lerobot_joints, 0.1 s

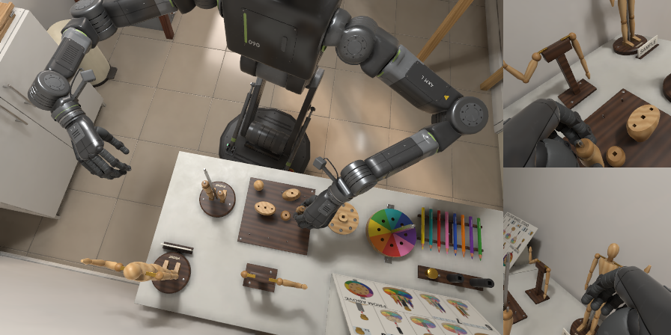R joints 73 54 -57 85 121 -57 -19, 535 -183 314, -6 56 -82, 68 62 38, 50, tips 15 14 125, 21 79 126, 4 80 125, -12 80 122, -27 82 109. L joints 28 77 -43 120 63 -42 45, 413 280 110, -3 -34 -94, -100 9 0, 20, tips 16 -29 125, 21 -65 125, 4 -64 125, -13 -58 122, -27 -60 110. Torso joints 322. Base. Camera 645 222 1033, -30 -14 -94, -43 90 0
{"right_j1.pos": 72.8, "right_j2.pos": 54.0, "right_j3.pos": -57.2, "right_j4.pos": 85.1, "right_j5.pos": 121.1, "right_j6.pos": -57.1, "right_j7.pos": -19.5, "right_grip.pos": 52, "right_thumb_x.pos": 14.7, "right_thumb_y.pos": 14.4, "right_thumb_z.pos": 124.6, "right_index_x.pos": 21.0, "right_index_y.pos": 79.1, "right_index_z.pos": 125.6, "right_middle_x.pos": 4.1, "right_middle_y.pos": 79.6, "right_middle_z.pos": 125.3, "right_ring_x.pos": -12.4, "right_ring_y.pos": 80.0, "right_ring_z.pos": 121.7, "right_little_x.pos": -27.3, "right_little_y.pos": 82.1, "right_little_z.pos": 109.0, "left_j1.pos": 28.2, "left_j2.pos": 77.0, "left_j3.pos": -42.6, "left_j4.pos": 119.9, "left_j5.pos": 63.3, "left_j6.pos": -42.5, "left_j7.pos": 44.6, "left_grip.pos": 21, "left_thumb_x.pos": 15.6, "left_thumb_y.pos": -29.3, "left_thumb_z.pos": 124.5, "left_index_x.pos": 21.5, "left_index_y.pos": -64.6, "left_index_z.pos": 125.2, "left_middle_x.pos": 3.9, "left_middle_y.pos": -63.8, "left_middle_z.pos": 125.5, "left_ring_x.pos": -12.6, "left_ring_y.pos": -57.9, "left_ring_z.pos": 122.0, "left_little_x.pos": -27.2, "left_little_y.pos": -59.6, "left_little_z.pos": 109.7, "t1.pos": 322.1, "forward.pos": 0.0, "left.pos": 0.0, "turn_left.pos": 0.0}

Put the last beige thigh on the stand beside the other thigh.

{"right_j1.pos": 72.8, "right_j2.pos": 54.0, "right_j3.pos": -57.2, "right_j4.pos": 85.1, "right_j5.pos": 121.1, "right_j6.pos": -57.1, "right_j7.pos": -19.5, "right_grip.pos": 52, "right_thumb_x.pos": 14.8, "right_thumb_y.pos": 14.1, "right_thumb_z.pos": 124.7, "right_index_x.pos": 20.9, "right_index_y.pos": 79.0, "right_index_z.pos": 125.7, "right_middle_x.pos": 4.1, "right_middle_y.pos": 79.5, "right_middle_z.pos": 125.8, "right_ring_x.pos": -12.4, "right_ring_y.pos": 79.8, "right_ring_z.pos": 121.7, "right_little_x.pos": -27.0, "right_little_y.pos": 81.9, "right_little_z.pos": 108.8, "left_j1.pos": 34.6, "left_j2.pos": 67.9, "left_j3.pos": -42.1, "left_j4.pos": 123.1, "left_j5.pos": 57.8, "left_j6.pos": -55.5, "left_j7.pos": 50.7, "left_grip.pos": 6, "left_thumb_x.pos": 16.0, "left_thumb_y.pos": -35.6, "left_thumb_z.pos": 123.2, "left_index_x.pos": 21.2, "left_index_y.pos": -61.1, "left_index_z.pos": 124.9, "left_middle_x.pos": 4.1, "left_middle_y.pos": -61.1, "left_middle_z.pos": 124.4, "left_ring_x.pos": -12.6, "left_ring_y.pos": -57.8, "left_ring_z.pos": 122.0, "left_little_x.pos": -27.1, "left_little_y.pos": -59.5, "left_little_z.pos": 109.7, "t1.pos": 322.1, "forward.pos": -0.1, "left.pos": -0.1, "turn_left.pos": 0.0}
